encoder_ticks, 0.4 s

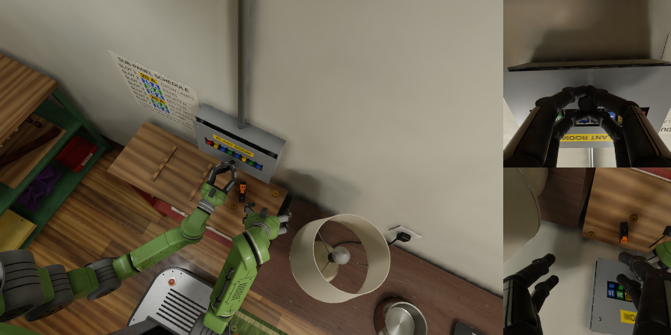R joints 0 -30 77 91 48 -130 -59, 518 -199 1114, 57 0 -82, -23 96 -16, 91, tips 18 -53 147, 18 53 147, -18 54 147, -18 -53 147. L joints -33 -7 18 86 -77 -37 0, 629 0 1036, 100 -2 6, 2 100 6, 0, tips 20 3 144, 18 -6 145, -18 -4 143, -18 6 144. Torso joints 759. Base. Camera 296 -211 1972, 36 14 -92, 45 -89 4
2052,1705,2927,3088,2589,566,1376,91,18,-53,147,18,53,147,-18,54,147,-18,-53,147,1672,1967,2250,3023,1171,1628,2046,0,20,3,144,18,-6,145,-18,-4,143,-18,6,144,759,0,0,2048

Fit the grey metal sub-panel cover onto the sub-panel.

2052,1704,2927,3089,2589,566,1376,91,18,-53,147,18,54,147,-18,53,147,-18,-53,147,1683,1966,2250,3024,1167,1640,2043,0,18,-22,127,18,34,115,-18,28,118,-18,-30,117,759,0,0,2048
